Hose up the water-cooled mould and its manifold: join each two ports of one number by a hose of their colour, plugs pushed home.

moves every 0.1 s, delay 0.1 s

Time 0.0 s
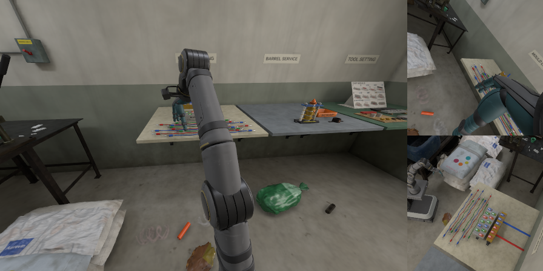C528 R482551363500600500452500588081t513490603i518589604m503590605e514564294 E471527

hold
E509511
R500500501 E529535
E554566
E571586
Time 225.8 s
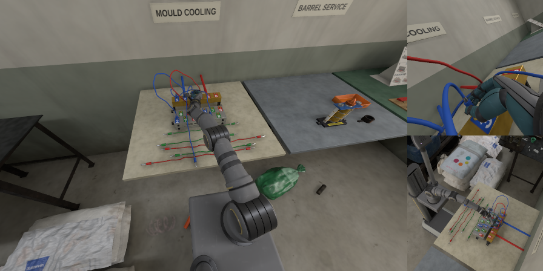C552 R486637446446519582583498555007t512527604i519547605m506546604e515604325 E491552

R500500502t500509497i499496498m499496498
R499496502t500499500i501501500m500501500
R499493502499500500500t501499500
R498489502499500501500t501499500i502502500m501502500
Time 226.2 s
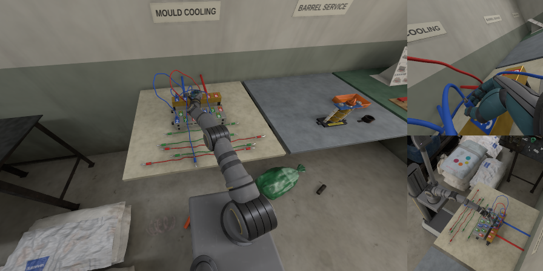C552 R485637446446520582583498555011t511524604i518548605m506547604e515604324 E491552

R498488501t501499500i501503500m500502500
R498488501499500501500t501497499i500504500m500504499
R498489501499500501500
R498493501t501500500i500503500m500504500
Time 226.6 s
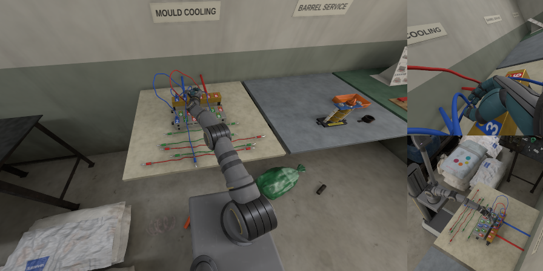C552 R485632446446520582583500555016t512522604i519551605m506550604e515602324 E491552

Rm500503501
Rt500503500m499502501
Rt500502500i501501500
hold
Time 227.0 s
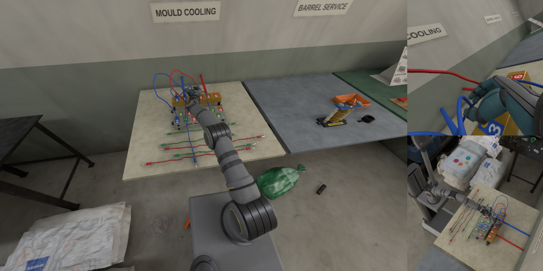C552 R485631446446520582583500555018t512523604i519553605m506553605e515601324 E491552

hold
Rt500502501i500498501m500498501
Rt500504500i500496500m500496500
Rt500504500
Rt500505500i500494500m500495500
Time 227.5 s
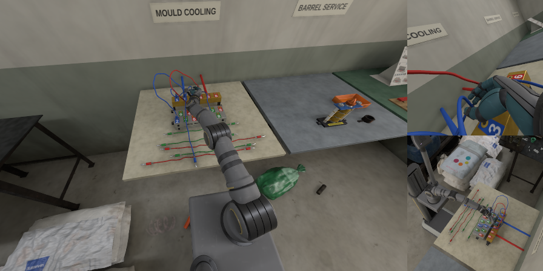C552 R485631446446520582583500555013t513526604i520551605m505551605e515601324 E491552

Rt500504500m500495500
Rt500504500i500495500
Rt500504500i500494500m500495500
Rt500505500i500494500m500499500
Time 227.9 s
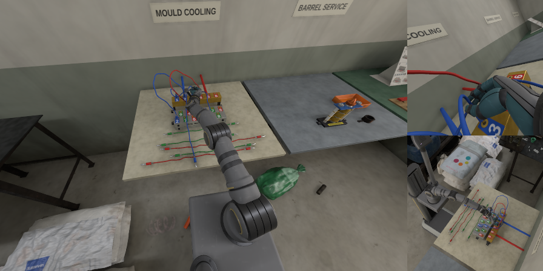C552 R485631446446520582583500555004t513530605i520546606m505547605e515601324 E491552

Rt500505500i500494499
Rt500507499i499494498m500500499
Rt500510497i498494498m500494498
Rt501519492i496490496m499489495
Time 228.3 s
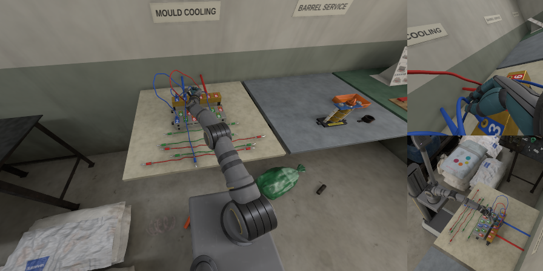C552 R485631446446520582583500555002t513530606i521543606m506547606e515601324 E491552

Rt502522491i496488495m499488495
hold
hold
R499502502t501524490m498488494
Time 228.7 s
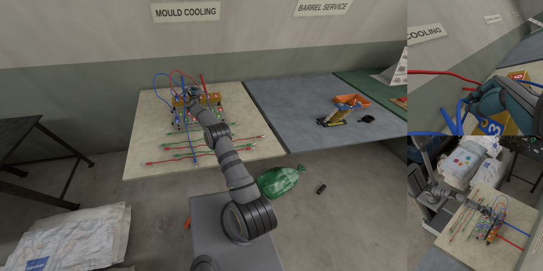C552 R485631446446520582583500555000t514530605i523541605m507545606e515601324 E491552

R499505502
R499511501t501525489i493489495
R499517501t501526489m497488494
R499523501t502530486i494486493m496486492
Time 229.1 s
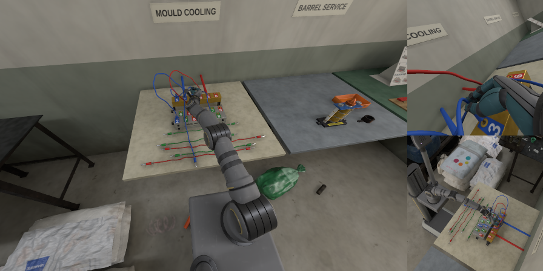C552 R485632446446520582583500555000t514531605i519542606m508545606e515602324 E491552

R499526501t502533484i498483492m496484491
R499525501t503536480i498481490m496483490
R499523501t502538477i494479489m496480488
Rt502539475m497479487
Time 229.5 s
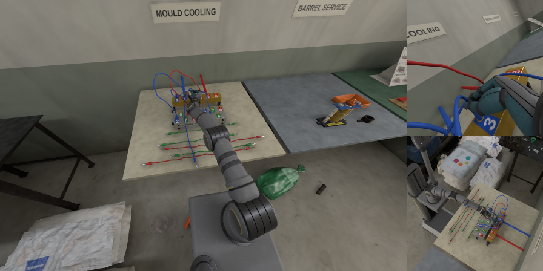C552 R485636447446519582584499555000t517533605i520543606m506545606e515605325 E491552

Rt502539475
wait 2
R499510501
R499505501
R499501501
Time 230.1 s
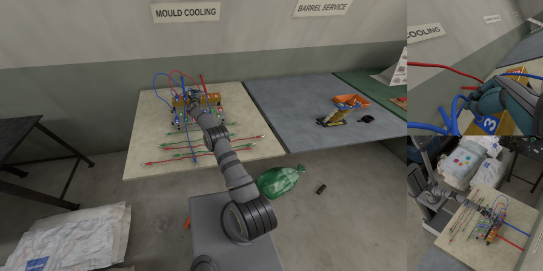C552 R485636447446518582584499555000t517532605i522543606m506544606e515605325 E491552

R499498501
R499497501
R499497501
R499497500
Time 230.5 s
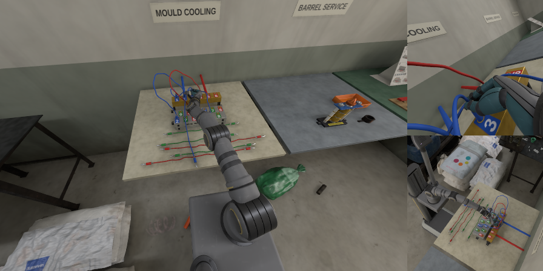C552 R485635446446520582583500555000t517533605i521543606m506544606e515603324 E491552

hold
hold
hold
R499498501t501535479i493481490m498484489
R500499501t499519490i497495497m499495495
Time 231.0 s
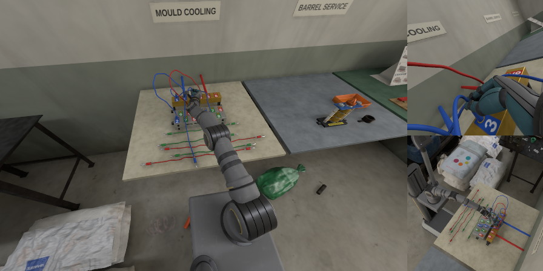C552 R485635446446520582583500555000t517533605i521543606m505543606e515603324 E491552

R500500501t497498498i500508499m500508499
R501501498t497490500i500511500m500512500
R505499486t497488500i500515499m500512500
R509498470t499489500i500510500e499453486
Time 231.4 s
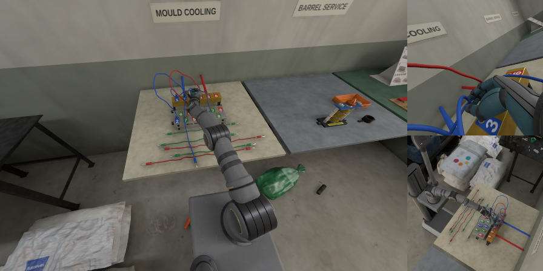C552 R485634446446520582583500555010t513528604i520550605m505552605e515603324 E491552

R508495452t499495500i500504500m500503500
R506495440t500499500
R504495433t500501500m500499500
R503496431
